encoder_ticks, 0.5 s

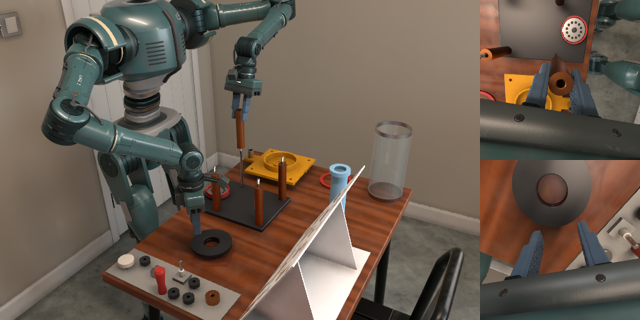R joints 70 56 -107 106 -112 62 12, 384 -264 92, 0 0 -100, 71 -70 0, 44. L joints 98 39 -107 127 -89 62 -11, 329 64 278, -3 -25 -97, -99 13 0, 25. Torso joints 492. Base. Camera 1029 -1023 818, -48 74 -47, 85 53 -4
2846,2682,832,3253,772,2754,2186,44,3165,2488,833,3492,1032,2757,1924,25,492,0,0,2048

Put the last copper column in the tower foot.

2845,2682,832,3253,771,2753,2186,44,3147,2485,821,3488,1005,2745,1927,13,492,0,0,2048
